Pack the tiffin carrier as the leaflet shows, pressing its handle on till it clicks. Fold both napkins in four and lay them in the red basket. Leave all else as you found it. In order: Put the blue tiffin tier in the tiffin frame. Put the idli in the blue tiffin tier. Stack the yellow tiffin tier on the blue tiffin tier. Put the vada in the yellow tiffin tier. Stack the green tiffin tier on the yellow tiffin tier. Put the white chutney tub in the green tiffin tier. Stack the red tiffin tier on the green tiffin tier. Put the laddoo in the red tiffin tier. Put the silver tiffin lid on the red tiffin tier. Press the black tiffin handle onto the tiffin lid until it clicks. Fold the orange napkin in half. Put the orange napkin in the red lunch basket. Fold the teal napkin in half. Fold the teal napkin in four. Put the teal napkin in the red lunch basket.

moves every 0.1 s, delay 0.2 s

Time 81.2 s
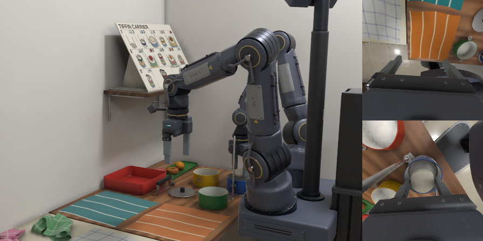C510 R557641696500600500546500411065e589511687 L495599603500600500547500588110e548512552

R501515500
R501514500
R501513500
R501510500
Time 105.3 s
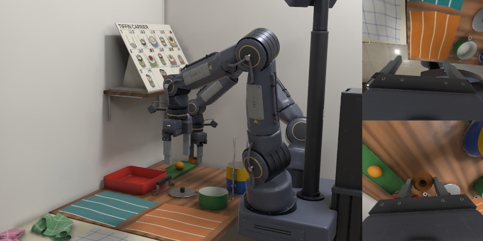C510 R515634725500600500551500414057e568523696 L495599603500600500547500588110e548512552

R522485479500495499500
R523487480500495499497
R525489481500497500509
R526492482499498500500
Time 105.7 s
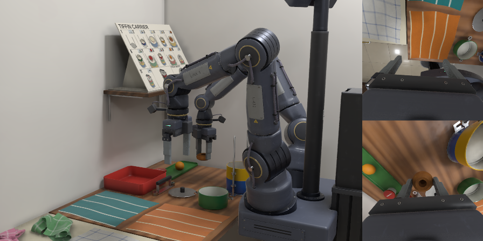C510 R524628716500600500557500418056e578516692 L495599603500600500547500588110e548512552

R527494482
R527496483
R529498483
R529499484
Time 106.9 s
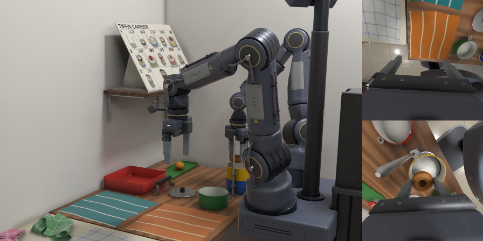C510 R556627697499600499548500412057e607510689 L495599603500600500547500588110e547512552

R501524499
R501519500
R501513500
R501508500
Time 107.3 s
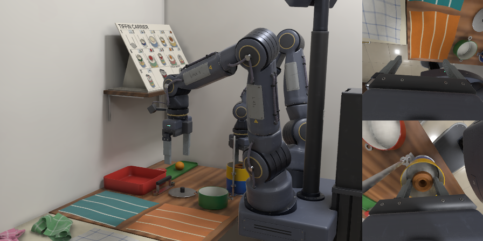C510 R557636696501600499545499411057e595511689 L495599603500600500547500588110e547512552

hold
hold
hold
hold
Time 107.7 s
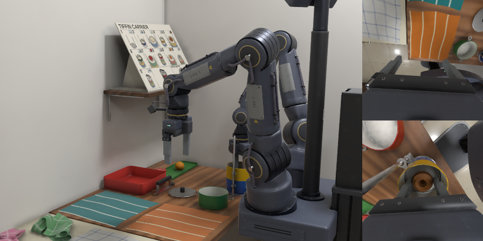C510 R557639696500600499546499411057e592511689 L495599603500600500547500588110e547512552

R501501500
R501502500
R501503499
R501502499501500501500
R501502499
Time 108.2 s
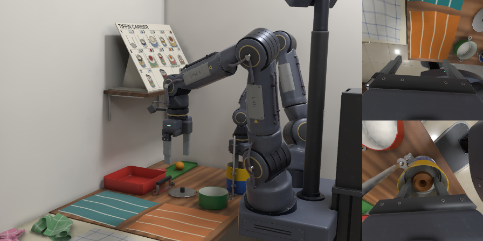C510 R557640696500600499545499411057e591511689 L495599603500600500547500588110e548512552

R500503500
R501503500
R501503500
R501499500
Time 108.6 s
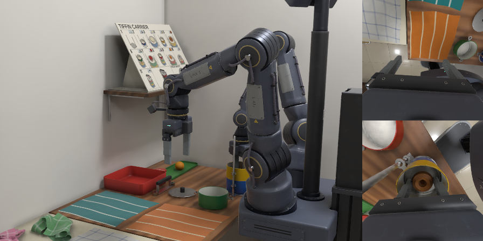C510 R557641696500600500546500411057e590512689 L495599603500600500547500588110e548512552

R501499500500500500509
hold
hold
hold
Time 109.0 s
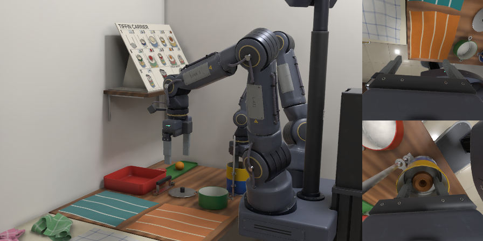C510 R558641696499600500546500411057e590512689 L495599603500600500547500588110e547512552

hold
R501499500500500500510
R501500500500500500509
hold
hold
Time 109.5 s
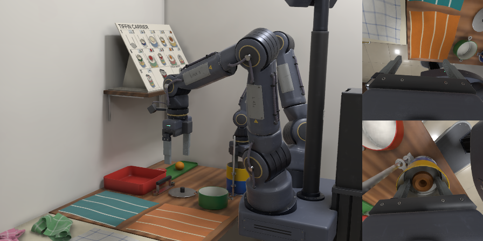C510 R558641696500600500546500411067e590512689 L495599603500600500547500588110e547512552

R501499499
hold
hold
hold
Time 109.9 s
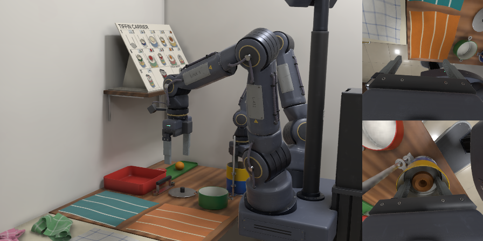C510 R558641696500600500546500411066e590512689 L495599603500600500547500588110e547512552

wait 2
R500494500
R501488500500499500500
R501479500500498500500
R500473500500497500500
R495467503500495500500
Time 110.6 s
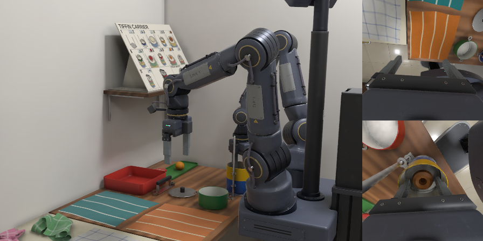C510 R557637696500600500547500412066e596510688 L495599603500600500547500588110e548512552

R489468506500493500494
R479479511500490500500
R470492515500487499490
R465499516500484499500
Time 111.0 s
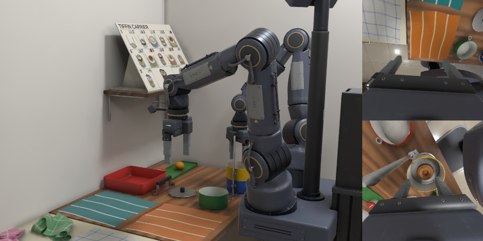C510 R553625699499600500555500416066e606510689 L496599603500600500547500588110e547512552

R466500513500483500486
R467501509500482501500
R469502504500482501497
R472503498500481501500
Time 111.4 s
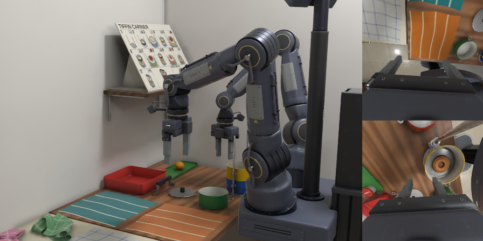C510 R539625704500600500573500432052e592511689 L495599603500600500547500588110e547512552

R478503492500482500497
R483503488500482500500
R486503487500482500500
R488503485500482501500
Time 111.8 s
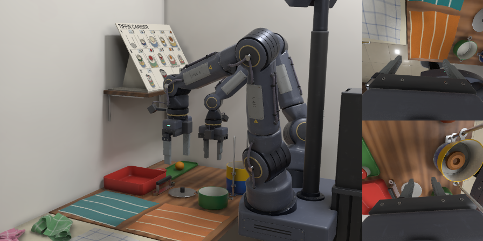C510 R528627702501600500588499453046e583514689 L495599603500600500547500588110e548512552

R489504482500482501496
R490504480500482501500
R490504480500482500500
R490504479500482500500
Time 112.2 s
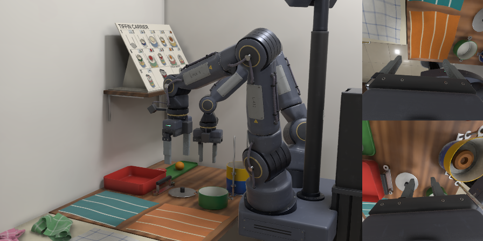C510 R523628695500600500597500477042e579515689 L495599603500600500547500588110e548512552

R491504478500482500495
R492503478500482501500
R493503478500482500500
R495504478500482500500
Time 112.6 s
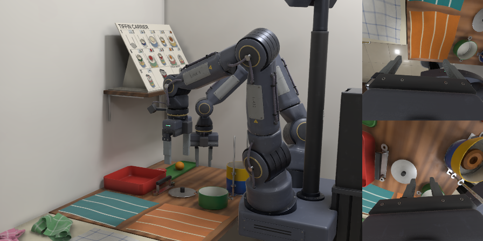C510 R519630686500600500600500503037e575516687 L495599603500600500547500588110e548512552

R497504478500482500497
R498504477500481500500
R499504476500481500500
R500504476500482500500
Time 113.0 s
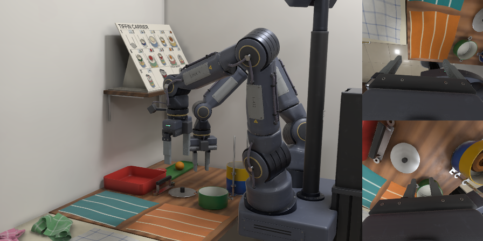C510 R517632677500600500596500529034e571517685 L495599603500600500547500588110e548512552

R502504475499482500497
R503504475499482500500
R504504474500482501500
R506503474500482501500
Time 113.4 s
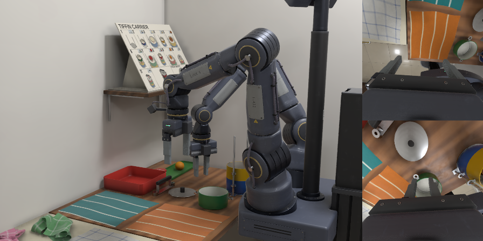C510 R517634667501600500585500553031e569518682 L495599602500600500547500588110e548512552

R507504474500482500497
R507504475500482500500
R507504475500482500500
R507504475500481500500
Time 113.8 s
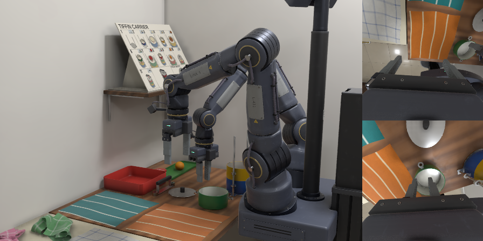C510 R519636656500600500568500573028e567519679 L495599602500600500547500588110e548512552

R507506476500482500500
R506514480499486500500
R505522484499490500497
R503526492500495500500
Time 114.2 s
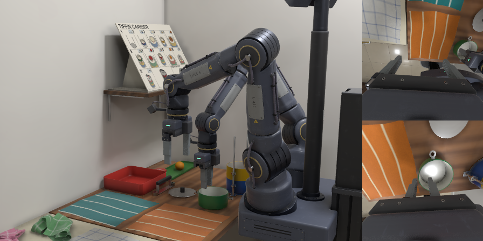C510 R522639647500600500549500587028e563520675 L495599602500600500547500588110e548512552

R502525497
R501520500
R501513500
R501506501
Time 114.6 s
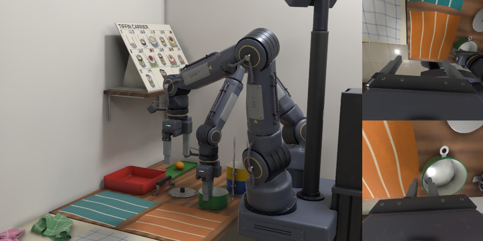C510 R522649644500600500545500590025e556525670 L495599602500600500547500588110e548512552

hold
hold
hold
R501499500500499500475
hold
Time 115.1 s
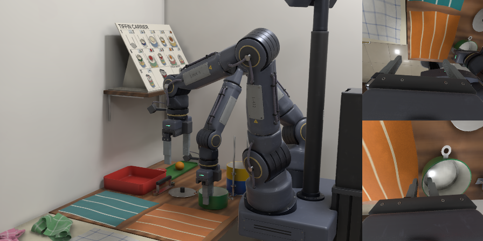C510 R522651644500600500545500589025e555526670 L495599602500600500547500588110e548512552

hold
hold
hold
hold
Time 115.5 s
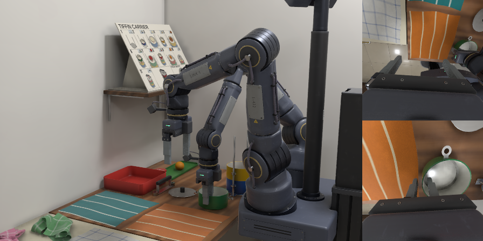C510 R522651644500600500544500590016e555526670 L495599602500600500547500588110e548512552

hold
hold
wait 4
R500494501500501500500
R499487502500503500500
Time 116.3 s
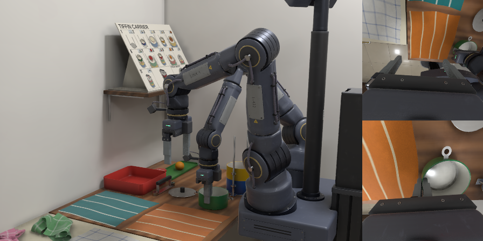C510 R522651644500600500544500590004e555526670 L495599602500600500547500588110e548512552

R497478503500504500500e513491512
R496471505500505500500
R494463508500507500500
R494460512500508500500
